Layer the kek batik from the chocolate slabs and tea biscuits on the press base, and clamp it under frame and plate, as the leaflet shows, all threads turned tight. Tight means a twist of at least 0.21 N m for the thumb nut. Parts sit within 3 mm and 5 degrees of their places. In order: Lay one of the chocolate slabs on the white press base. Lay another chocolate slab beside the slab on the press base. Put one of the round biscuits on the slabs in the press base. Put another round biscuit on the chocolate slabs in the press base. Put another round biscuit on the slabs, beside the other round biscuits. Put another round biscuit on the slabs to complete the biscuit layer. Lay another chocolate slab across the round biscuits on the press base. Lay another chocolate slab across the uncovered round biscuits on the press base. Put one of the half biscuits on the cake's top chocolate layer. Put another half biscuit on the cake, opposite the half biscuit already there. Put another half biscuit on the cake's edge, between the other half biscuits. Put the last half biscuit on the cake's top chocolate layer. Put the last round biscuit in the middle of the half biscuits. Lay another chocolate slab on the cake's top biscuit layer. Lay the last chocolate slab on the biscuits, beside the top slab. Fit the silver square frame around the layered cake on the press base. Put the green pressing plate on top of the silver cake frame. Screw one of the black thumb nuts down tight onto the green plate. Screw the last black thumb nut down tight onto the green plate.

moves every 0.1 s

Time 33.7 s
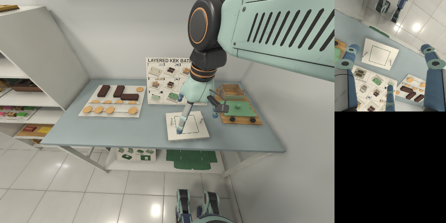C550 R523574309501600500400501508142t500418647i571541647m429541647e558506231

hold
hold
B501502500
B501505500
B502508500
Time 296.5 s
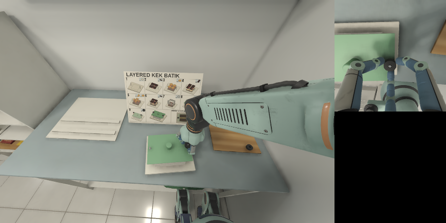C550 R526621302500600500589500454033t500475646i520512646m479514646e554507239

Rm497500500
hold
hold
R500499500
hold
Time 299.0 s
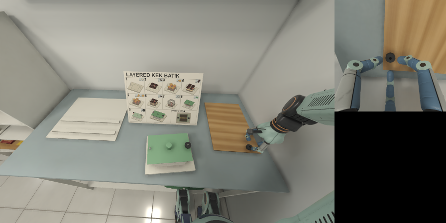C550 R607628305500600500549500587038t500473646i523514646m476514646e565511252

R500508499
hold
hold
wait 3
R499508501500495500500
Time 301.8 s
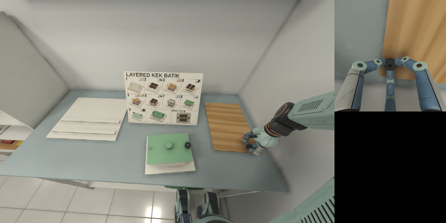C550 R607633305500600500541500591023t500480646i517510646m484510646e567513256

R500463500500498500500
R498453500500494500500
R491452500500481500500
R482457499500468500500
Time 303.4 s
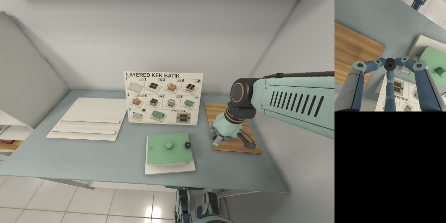C550 R553608303500600500400500505023t500480646i517510646m483509646e555505226

R462501498500461501500
R462500497500462501500
R462500497500462501500
R461500498500461501500
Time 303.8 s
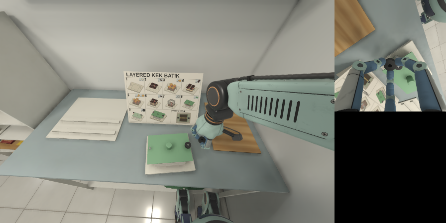C550 R537608301500600500414500450023t500480646i517510646m483509646e557505227

R461500498500461501500
R461501498500462501500
R460501498500462501500
R459500498500462501500
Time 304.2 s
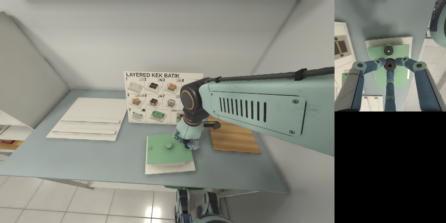C550 R520608301501600500455501411023t500480646i517510646m483509646e557506233

R458500498500461501500
R458501498499461501500
R457501498499462501500
R456501498500462501500
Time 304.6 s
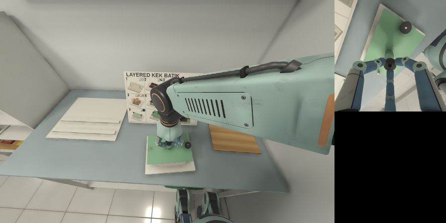C550 R504608300501600500505500400023t500480646i517510646m483509646e553507241

R454501497500462501500
R453503497500463501500
R462508498500469501500
R474512499500477501500
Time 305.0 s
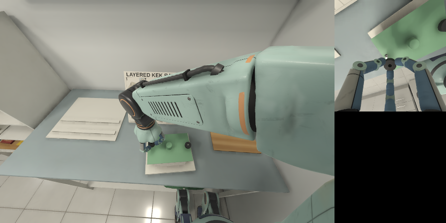C550 R484610298501600500559499419023t500480646i517510646m483509646e544510248

R487509500500487501500
Rt500510495i491493495m509492495
R499500500
hold
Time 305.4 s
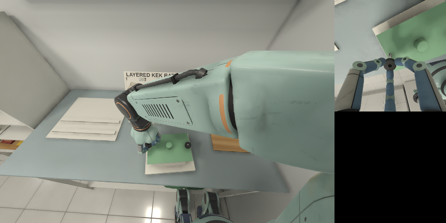C550 R482611299500600500565500424023t500480646i517510646m483509646e541511250

R500500500
hold
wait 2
R500501500
R501503501
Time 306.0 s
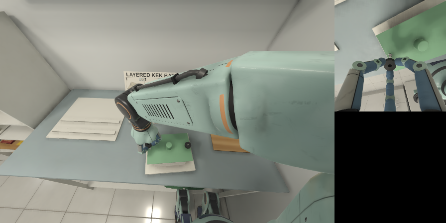C550 R482612299500600500564500423023t500480646i517510646m483509646e542511250

R502505501
R502506501
R501506501
R501506501
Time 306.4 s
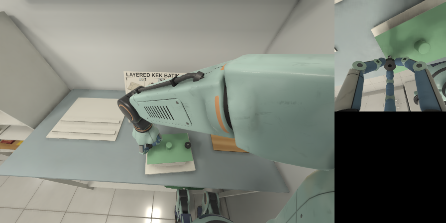C550 R483614299500600500564500423023t500480646i517510646m483509646e541511251

R500506500
R500505500
R500505500
R500506500
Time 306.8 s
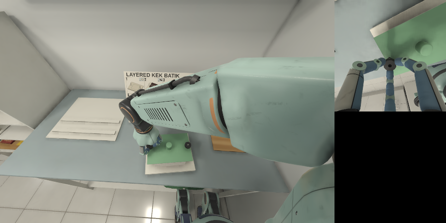C550 R483617299500600500564500423023t500480646i517510646m483509646e540511252

R500506500
R500506500
R500500500
hold
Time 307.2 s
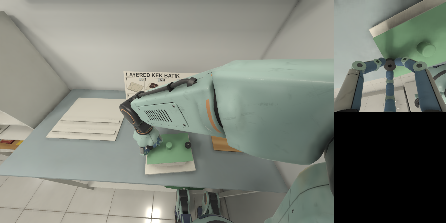C550 R483618299500600500564500423023t500480646i517510645m483509646e540512252

hold
hold
hold
hold
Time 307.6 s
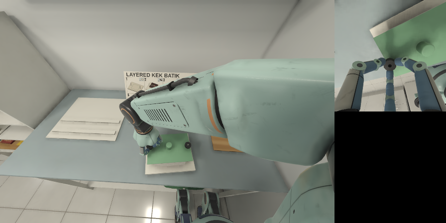C550 R483617299500600500564500423023t500480646i517510645m483509646e540511252

R500493500
R500486500i492492496m510493496
R500484500
R500487500
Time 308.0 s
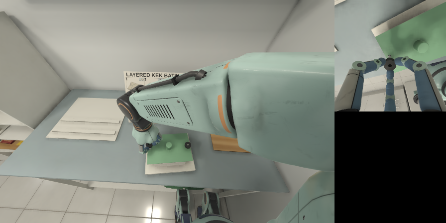C550 R482612299500600500564500423024t500480646i518509646m483509646e541511250

R500493500t500508496i493494496m507494496
Rt500507497i494495497m505495497
hold
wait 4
R500501500
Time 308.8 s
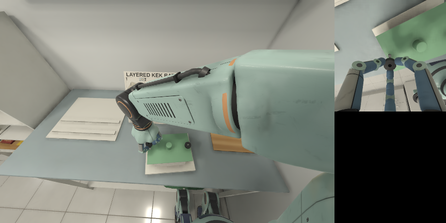C550 R483611299500600500564500423024t500479646i518509646m483509646e542510250

R500503500
R500505500
R500506500
R500506500
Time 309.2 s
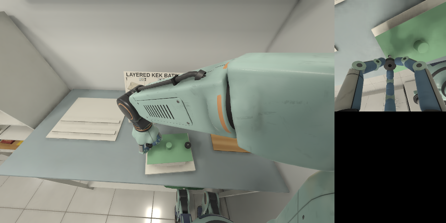C550 R483613299500600500564500423024t500479646i518509646m483509646e541511250

R500505500
R500505500
R500506499
R500506499
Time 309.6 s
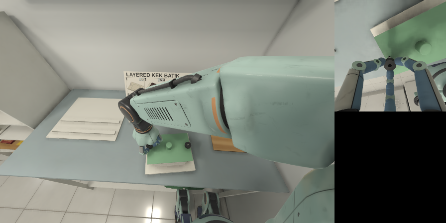C550 R483616299500600500564500423024t500479646i518509646m483509646e541511251

R500506500
R500506501
R500506500
R500506500t500508497i493496497m505494497
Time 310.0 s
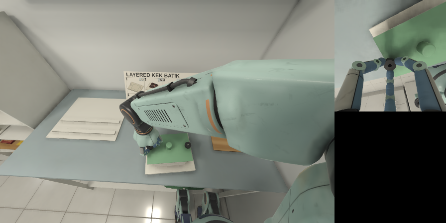C550 R482618299500600500564500423024t500479646i518510646m483509646e540512252

R500505500
R500505500
R500505500
hold
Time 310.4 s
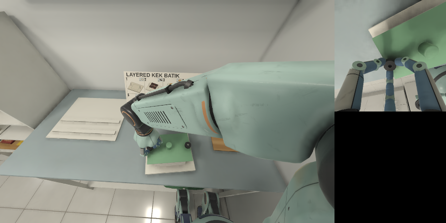C550 R482620299500600500564500423024t500480646i517510646m482509646e539512253

R500500500i493493496m508493496
Rt500508497
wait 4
R500500500500508500500i494494497m507494497
R500500500500528500500t500507497i495495498m507495497
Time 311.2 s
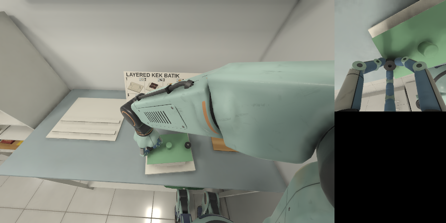C550 R482620299500600500563500422024t500480646i517510646m482509646e539512253

R500501501499545500500
R500501501499552500500t500508497i494495497m507494497
R500501501500552500500i492494496m508493496
R500501501500552499500t500509496i491493495m509492495
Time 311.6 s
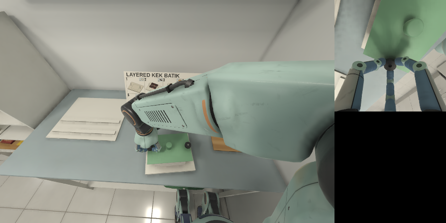C550 R482620299500600500494500400024t500480646i517510646m483510646e539512253

R500500501500553499500t500509496m510491495
R500501501500553500500
R500501501500552500500i490493495
R500501501500552500500
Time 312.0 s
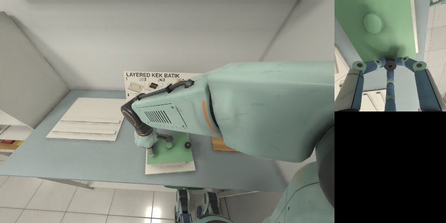C550 R482620299500600500425500434023t500480646i518510646m483510646e539512253

R500501502500552499500
R501501502500552500500
R501501501500553500500
R501500501499552500500
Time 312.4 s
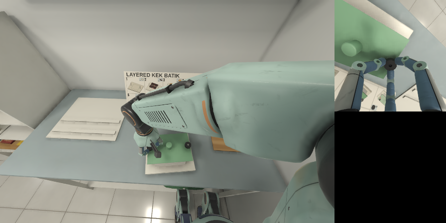C550 R482620299500600501400500506023t500480646i518510646m484510646e539512253

R501501501499552500500
R501501501500552500500i489494495m507490495
R501501501500552499500
R501501501500552499500
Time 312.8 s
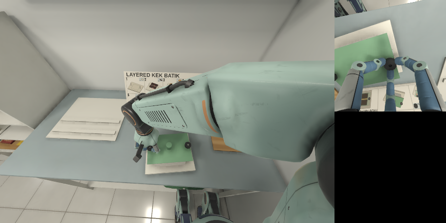C550 R482620300500600500433500574023t500480646i518509646m484509646e539512253

R501500501500553500500
R501501500500552500500
R501501500500552500500
R501501500500552500500
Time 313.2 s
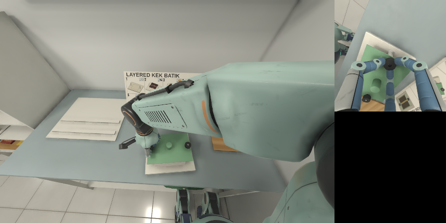C550 R483620299500600500504500600023t500479646i518509646m484509646e539512253

R501501500500553500500
R501501500500553499500
R501501500500552499500
R501500500500551500500
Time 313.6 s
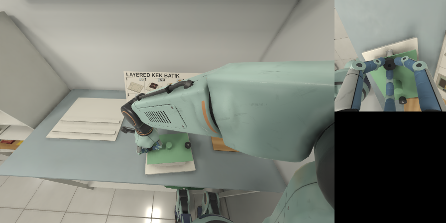C550 R483620299500600500574499568023t500479646i517509646m483508646e539512253

R500500500500552500500
R500501500500553500500
R500501500500552500500
R500501500500552500500
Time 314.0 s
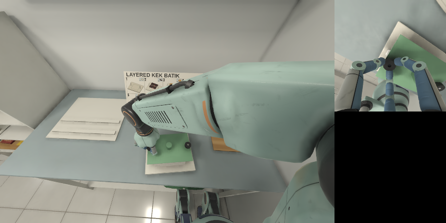C550 R483620299500600500600500497023t500479646i517509645m482508646e539512253

R500501500500545499500
R500501500500525499500
R500501500500507500500i492495496
hold
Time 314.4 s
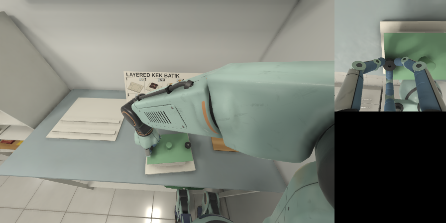C550 R483620299500600500590500457023t500479646i516510645m482508646e539512253

hold
R500501501500497500500t500506498i495497498m506496498
R500501501500491500500t500501500i499499500m501499500
R500501500500472500500t500498500i502501500m499501500
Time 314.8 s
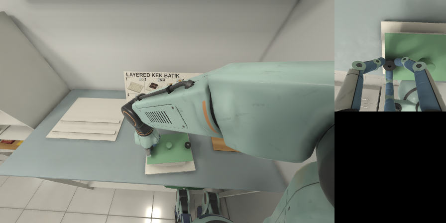C550 R483620299500600500591500459024t500479646i516510646m482508647e539512253

R500501500500454500500t500497500i503501500m498501500
R500501500500446500500
R500500500500444500500i501500500
R500500500500444500500i501500500m499501500
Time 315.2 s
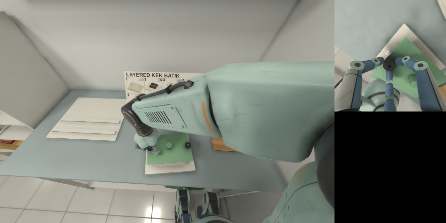C550 R483620299500600500597500524030t500476646i519511646m480509647e539512253

R499500501500444500500i501501500m499502500
R499500501500444501500i502501500m499503499
R500500500500445501500m499502499
R501500500500444500500m499501500
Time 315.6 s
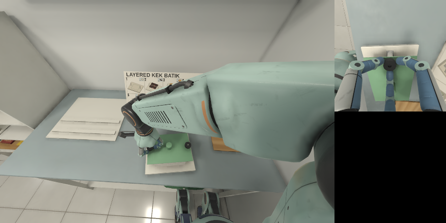C550 R483620299500600500538500593032t500476646i521512646m479511646e539512253

R500500500500444500500i501500501
R499500500500445500500m500501501
R500500500500445500500
R500501500500444500500
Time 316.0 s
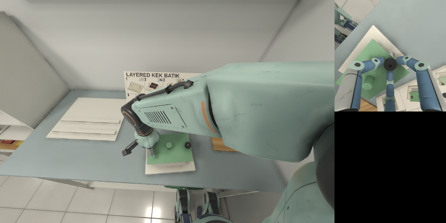C550 R482620299500600500457500590033t500476646i522512647m478512647e539512253

R500501500500445500500
R500500500500445500500
R500500500500444501500
R500500500500444501500
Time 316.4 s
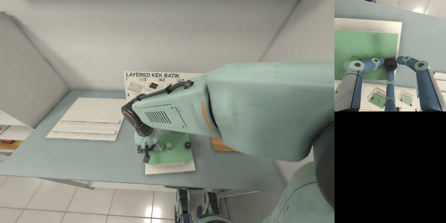C550 R482620299500600500408500539033t500476646i522512647m478513647e539512253

R500500500500445500500
R500500500500445500500
R500500500500445500500
R500500500500444500500
